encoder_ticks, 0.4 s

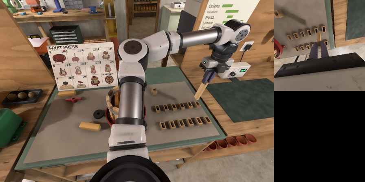R joints 2 110 86 84 70 95 -88, 623 -404 1103, 0 -1 -100, 0 -100 1, 11. Torso joints 676. Base. Camera 250 -11 1469, 69 -10 -72, -14 -99 0
2069,3299,3031,3008,2848,3127,1048,11,676,0,0,2048

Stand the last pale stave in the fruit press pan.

1876,3333,2926,3154,2787,3170,1059,0,676,0,0,2048
